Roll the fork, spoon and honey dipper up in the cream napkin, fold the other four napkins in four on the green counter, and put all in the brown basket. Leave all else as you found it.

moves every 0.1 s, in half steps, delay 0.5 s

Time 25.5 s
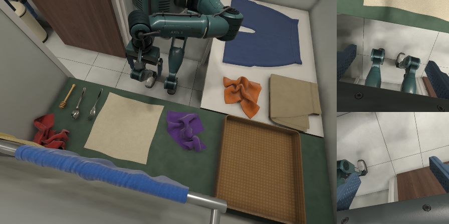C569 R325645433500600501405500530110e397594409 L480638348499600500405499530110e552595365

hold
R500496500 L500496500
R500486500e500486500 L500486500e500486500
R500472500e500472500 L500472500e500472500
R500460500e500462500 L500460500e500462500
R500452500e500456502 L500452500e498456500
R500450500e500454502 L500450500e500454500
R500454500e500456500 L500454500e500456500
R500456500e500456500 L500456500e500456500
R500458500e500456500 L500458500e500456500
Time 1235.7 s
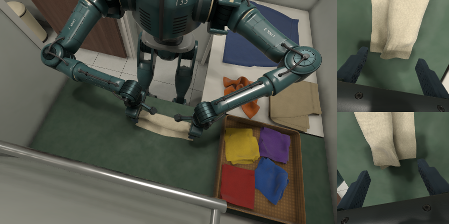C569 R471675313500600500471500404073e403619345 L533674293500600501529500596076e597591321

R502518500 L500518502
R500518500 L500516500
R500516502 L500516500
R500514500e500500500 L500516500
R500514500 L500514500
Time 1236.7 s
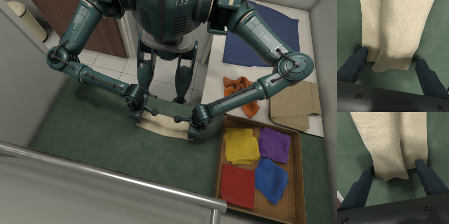C569 R472685314500600499471499404070e404623346 L534684295500600500529500596076e596596320

hold
L500500500
hold
hold
R500500500500500500491 L500500500500500500490
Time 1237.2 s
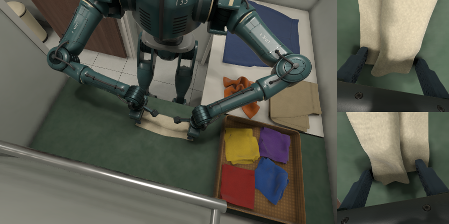C569 R471687314500600499471499404070e404624346 L534686295500600500529500596076e596597320

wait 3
R500500500500500500491 L500500500500500500490
L500500502
R502500500 L500500502500500500497
hold
hold
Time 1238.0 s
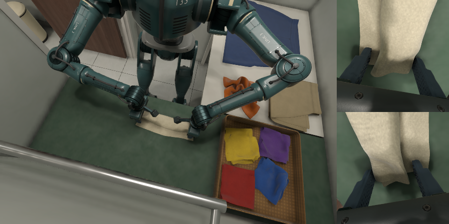C569 R471687314500600499471499404061e404624346 L534686295500600500529500596066e596597320

hold
R500500500500500500491 L500500500500500500490
hold
hold
L498500500
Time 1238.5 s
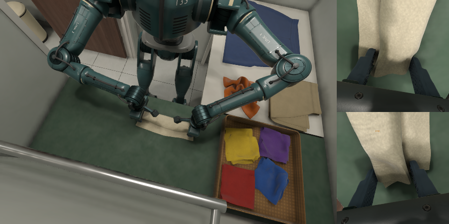C569 R472687314500600499471499404052e404624346 L534686295500600500529500596054e596597320

R500500500500500500490 L498500500500500500490
hold
hold
hold
R500500500500500500490 L500500502500500500490
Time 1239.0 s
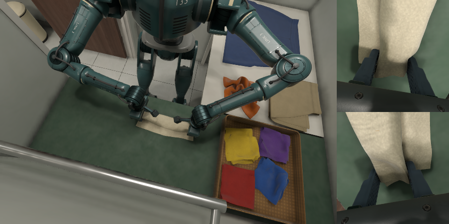C569 R472687314500600499471499404043e404624346 L534686295500600500529500596044e596597320

R500500500500500500490
hold
hold
R500500500500500500490 L500500500500500500490
R500500500500500500490
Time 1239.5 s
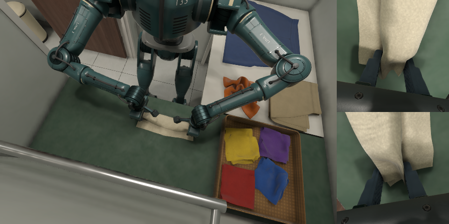C569 R472687314500600499471499404024e404624346 L533686295500600500529500596026e596597320

hold
hold
hold
hold
R500500500500500500496 L500500500500500500496
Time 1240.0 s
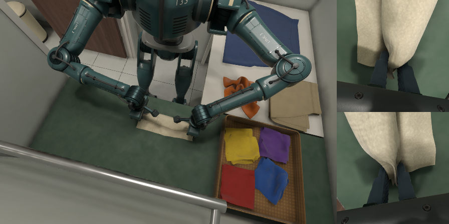C569 R472687314500600499471499404014e404624346 L533686295500600500529500596015e596597320

hold
R500502500500500500497 L500500500500500500497
L500500500500500500497
R500502500500500500497
L500500500500500500497
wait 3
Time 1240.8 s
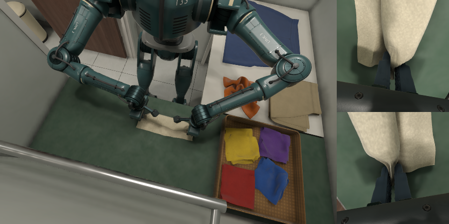C569 R472687314500600499471499404007e404624346 L534686296500600500529500596006e596597320

R500502500500500502505
L500500500500500500505
hold
hold
hold
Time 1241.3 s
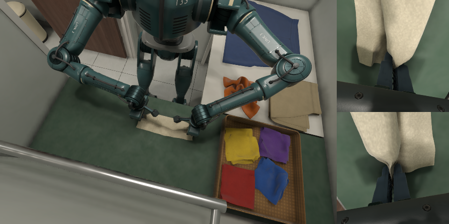C569 R472687314500600499471499404005e404624346 L533686296500600500529500596004e596597320

hold
hold
hold
hold
hold
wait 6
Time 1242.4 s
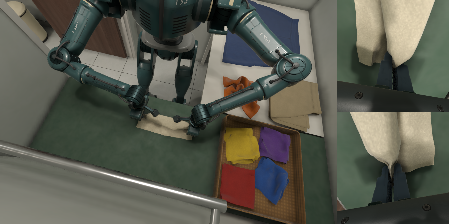C569 R472687314500600499471499404005e405624346 L533686296500600500529500596004e596597320

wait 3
R500500502506500498500 L500498500504500500500
R500494502512500496500 L502494500510500498500
R500490502516500494500 L502488502516498496500e486492490
R500486504518500494500 L502486504518498494500
R500488504520500494500 L502488504520500494500
R500492504522500494500 L502492504522500494500
R500494502522500494500 L502494504522500494500
R500496504522500494500 L500496504522500492500
